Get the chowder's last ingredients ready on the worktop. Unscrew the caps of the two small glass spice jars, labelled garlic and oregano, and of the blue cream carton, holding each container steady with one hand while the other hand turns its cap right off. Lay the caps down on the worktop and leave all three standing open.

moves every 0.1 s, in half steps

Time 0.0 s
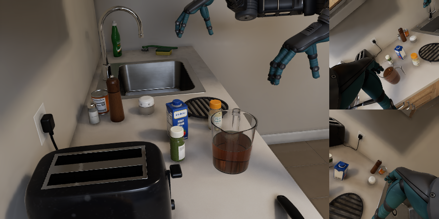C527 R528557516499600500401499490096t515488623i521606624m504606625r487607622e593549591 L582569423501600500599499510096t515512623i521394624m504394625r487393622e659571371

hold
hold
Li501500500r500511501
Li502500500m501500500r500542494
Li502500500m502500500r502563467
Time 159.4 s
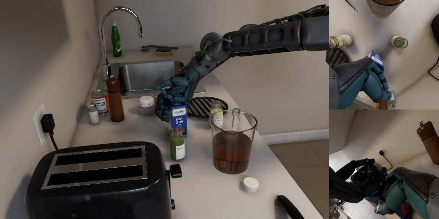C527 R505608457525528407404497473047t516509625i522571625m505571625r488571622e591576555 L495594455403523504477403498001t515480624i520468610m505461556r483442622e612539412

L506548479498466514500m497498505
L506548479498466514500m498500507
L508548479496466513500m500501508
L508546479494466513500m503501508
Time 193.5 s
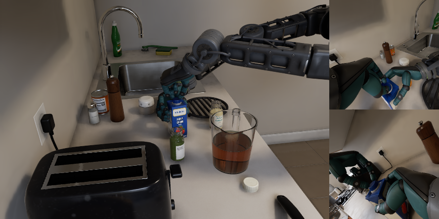C527 R506608457525528407404497474047t516510624i521572625m505572625r488572622e591576555 L507596456507595530598500480002t515465623i516440625m507456566r490459559e612556405

Lm500500501r500500501
Li500499500
Lt500503501i500496500m500500504r500501506
Lt500508501i499491500r500501506
Lt500509501r500501505
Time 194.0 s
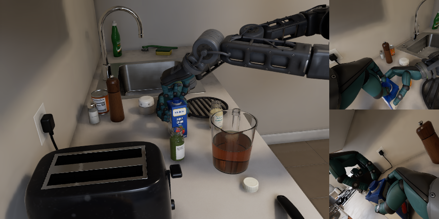C527 R506608458525528407404497474047t516510624i521572625m505572625r488572622e591576555 L507596456507595530598500480010t515471624i515434625m507456570r490460565e612556405

L502502500500498500500m500500502
Lm500500502
L502500500500500500500t500501500m500500502
Lm499500502
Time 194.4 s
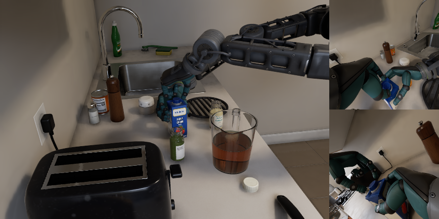C527 R506608458525528407404497474047t516510624i521572625m505572625r488572622e591576555 L507596456506595530598500480017t515475624i515431625m507456572r490460566e612556404

L502502502m499500502
L502504502
L502506502m500500501
hold
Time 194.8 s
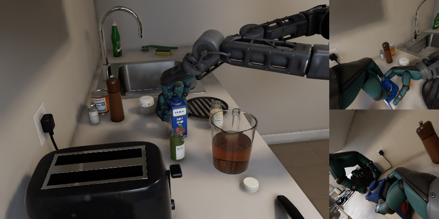C527 R506608458525528407404497474047t516510624i521572625m505572625r488572622e591576555 L507596457506595530598500480017t515475624i515431625m506457574r490460566e612556404

L502504500
hold
hold
Lt500495500i500504500
hold
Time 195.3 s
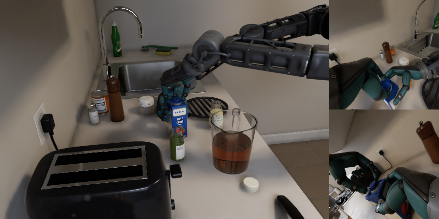C527 R506608458525528407404497474047t516510624i521572625m505572625r488572622e591576555 L507596457506595530598500480015t515474624i515431625m506457574r490460566e612556404

Lt500495500
Lt500501500i500504500
Lt500501500i500504500
L502504500i500502500
